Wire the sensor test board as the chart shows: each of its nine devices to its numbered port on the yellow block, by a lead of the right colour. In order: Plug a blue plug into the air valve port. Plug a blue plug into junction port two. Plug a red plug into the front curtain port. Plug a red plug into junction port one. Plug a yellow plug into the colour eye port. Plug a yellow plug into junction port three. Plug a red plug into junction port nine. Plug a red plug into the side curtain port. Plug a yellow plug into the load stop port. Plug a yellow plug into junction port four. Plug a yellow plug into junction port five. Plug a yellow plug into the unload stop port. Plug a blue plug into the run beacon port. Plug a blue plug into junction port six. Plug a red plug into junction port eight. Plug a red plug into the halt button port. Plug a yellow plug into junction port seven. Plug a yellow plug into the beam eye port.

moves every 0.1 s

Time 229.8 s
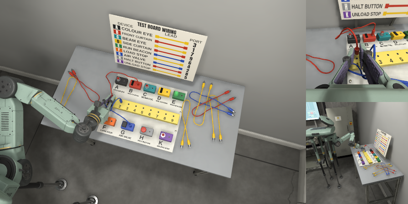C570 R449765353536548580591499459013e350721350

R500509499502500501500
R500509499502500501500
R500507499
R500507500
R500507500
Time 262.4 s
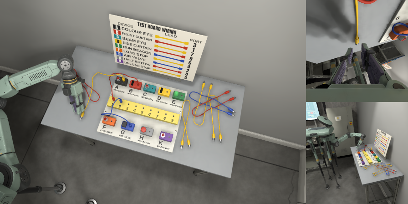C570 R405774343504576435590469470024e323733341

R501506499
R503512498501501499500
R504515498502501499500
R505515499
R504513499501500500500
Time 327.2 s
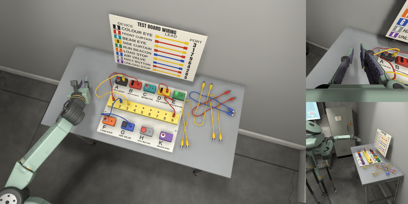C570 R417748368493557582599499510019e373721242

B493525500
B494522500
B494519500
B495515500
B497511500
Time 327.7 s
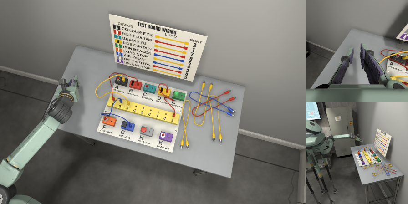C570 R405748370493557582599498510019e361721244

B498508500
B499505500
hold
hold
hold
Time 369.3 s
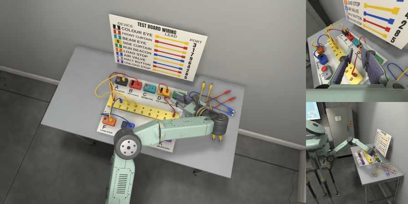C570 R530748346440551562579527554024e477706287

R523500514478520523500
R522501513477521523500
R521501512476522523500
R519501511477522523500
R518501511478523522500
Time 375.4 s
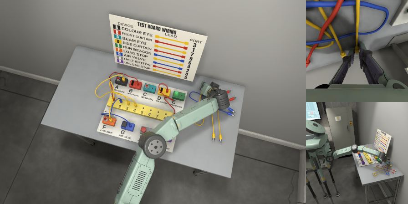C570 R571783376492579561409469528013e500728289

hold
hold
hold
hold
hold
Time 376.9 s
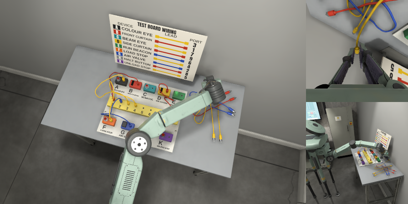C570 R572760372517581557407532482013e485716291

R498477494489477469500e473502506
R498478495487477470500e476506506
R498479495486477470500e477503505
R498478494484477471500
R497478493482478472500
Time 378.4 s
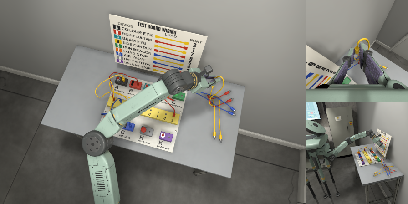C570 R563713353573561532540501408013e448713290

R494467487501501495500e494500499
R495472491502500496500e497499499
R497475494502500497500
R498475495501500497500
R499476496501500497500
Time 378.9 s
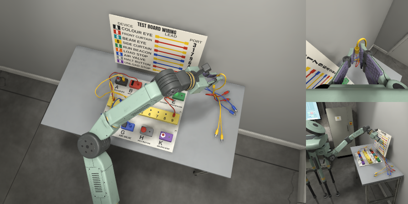C570 R560697348577554533539500408013e447711289

R499478497501500497500e504497500
R499478498501500497500e508502503
R500478500501500497500e508500502
R501479500502500498500
R500477500502500498500
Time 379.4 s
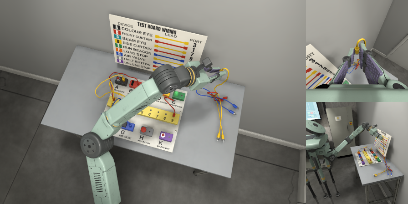C570 R560686347580550534539500408013e450709289

R500476500501500497500e510496499
R500475500501500496500e513498502
R501474501502500496500e512496500
R501476500502500497500e509492497
R500485499e505494498
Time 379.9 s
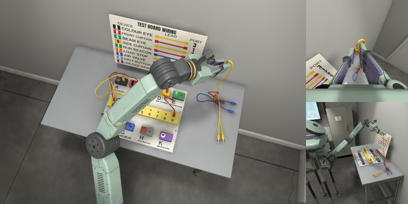C570 R560672347582545535539500408013e456706288

hold
hold
hold
hold
hold
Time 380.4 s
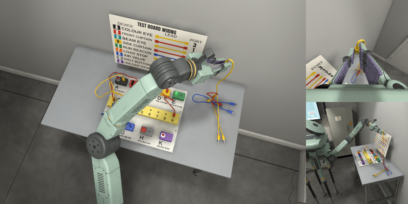C570 R560670347583544535539500408013e456706288

hold
hold
hold
hold
hold
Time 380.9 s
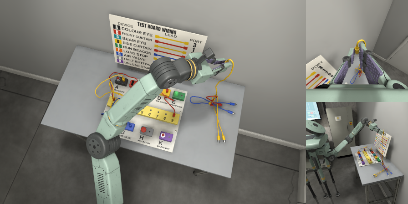C570 R560670347583544535539500408013e456706288

hold
hold
hold
hold
hold
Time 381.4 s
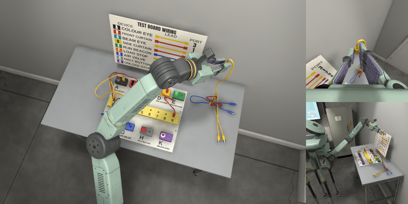C570 R560670347583544535539500408013e456706288

hold
hold
hold
hold
hold
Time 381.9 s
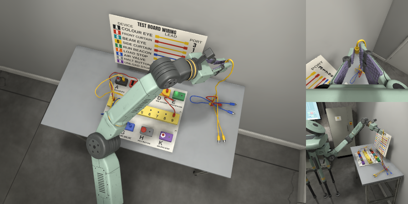C570 R560670347583544535539500408013e456706288

hold
hold
hold
hold
hold
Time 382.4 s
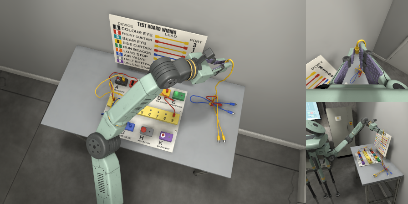C570 R560670347583544535539500408013e456706288

hold
hold
hold
hold
hold
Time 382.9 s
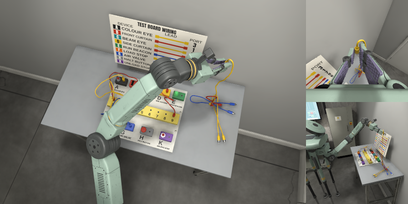C570 R560670347583544535539500408013e456706288

hold
hold
hold
hold
hold
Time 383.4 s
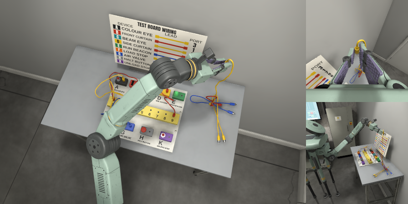C570 R560670347583544535539500408013e456706288

R502495494502500496500
R504491488504499491500
R504489485505500487500
R504488484506501485500
R504489485505501487500
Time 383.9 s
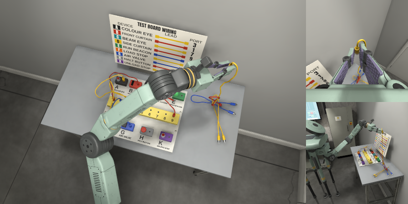C570 R562666341588527538540500408013e448711289

R504485486504500490500
R503462492
R501436498e536469490
R500425498500500500500e554464487
R501472499e527493499
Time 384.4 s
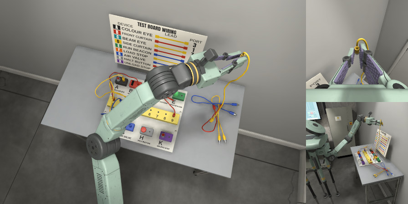C570 R563641337591518538539500408013e460702286

R501535501e485532516
R499572505
R499545502
R500480498
R501437497
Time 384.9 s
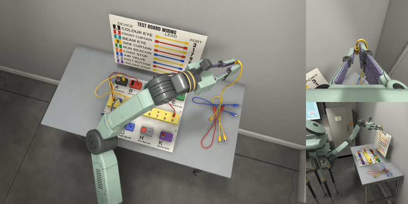C570 R563654338591516539539500408013e454713291

R500443498
R500502500
R500558503
R499570504e467553520
R499515500
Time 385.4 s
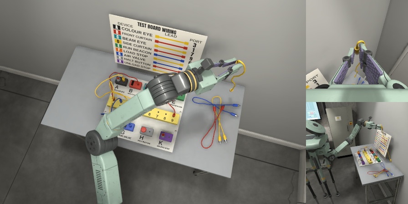C570 R563659338590516540541500409013e451716292

R500454498
R501429497
R500472499
R500536501
R499573505
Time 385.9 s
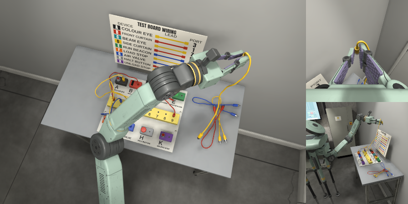C570 R563647337590517540540500409013e457707288

R499553502e476539515
R500501498e503504502
R501476497e513483495
R500484499
hold
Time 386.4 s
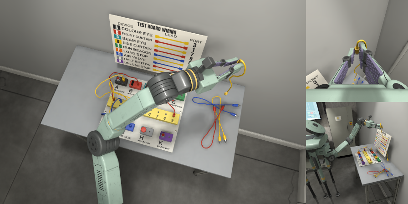C570 R563653337590518539539500408013e455712291

hold
hold
hold
R500500500
hold
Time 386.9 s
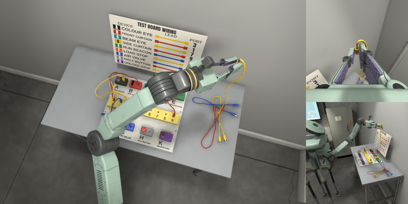C570 R563654337590517539540500408013e454712291

hold
hold
hold
hold
hold
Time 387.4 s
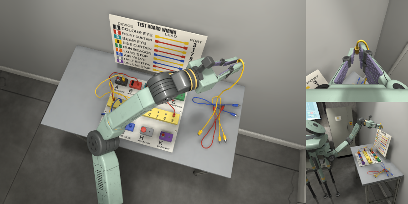C570 R563653337590517539540500408013e454712291

hold
hold
hold
hold
hold
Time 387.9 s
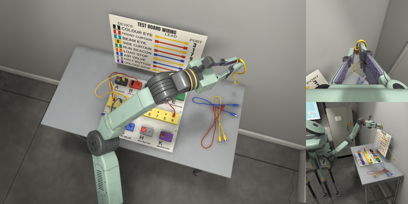C570 R563654337590517539540500408013e454712291

hold
hold
hold
hold
hold
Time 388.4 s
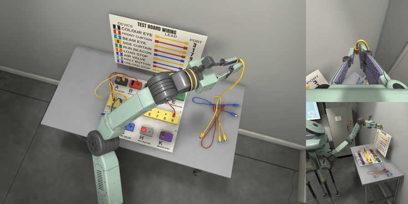C570 R563653337590517539540500408013e454712291

hold
hold
hold
hold
hold
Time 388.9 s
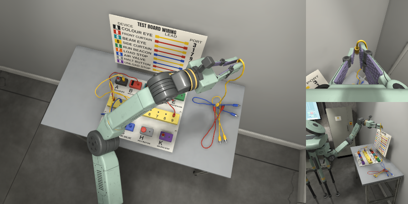C570 R563654337590517539540500408013e454712291

hold
hold
hold
hold
hold
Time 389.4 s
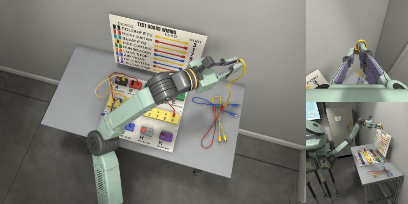C570 R563654337590517539540500408013e454712291

hold
hold
hold
hold
hold
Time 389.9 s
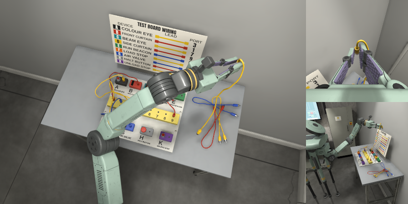C570 R563653337590517539540500408013e454712291

hold
hold
hold
hold
hold
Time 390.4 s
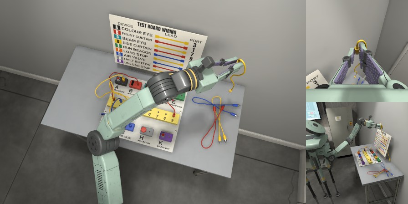C570 R563654337590517539540500408013e454712291

hold
hold
hold
hold
hold
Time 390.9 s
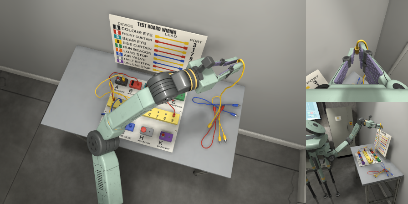C570 R563654337590517539540500408013e454712291

hold
hold
hold
hold
hold
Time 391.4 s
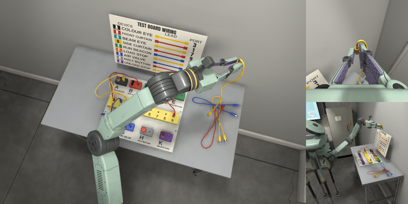C570 R563654337590517539540500408013e454712291

hold
hold
hold
hold
hold
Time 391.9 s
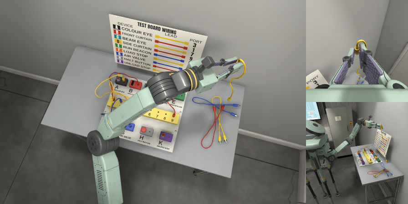C570 R563654337590517539540500408013e454712291

hold
hold
hold
hold
hold
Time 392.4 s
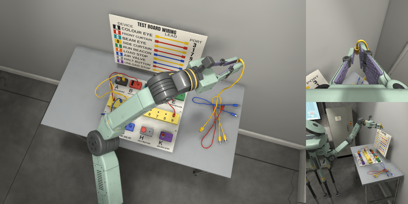C570 R563653337590517539540500408013e454712291

hold
hold
hold
hold
hold
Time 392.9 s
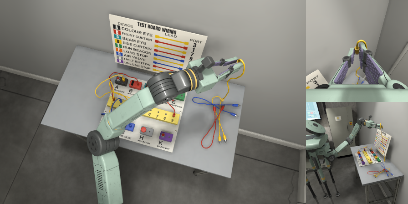C570 R563654337590517539540500408013e454712291

hold
hold
hold
hold
hold
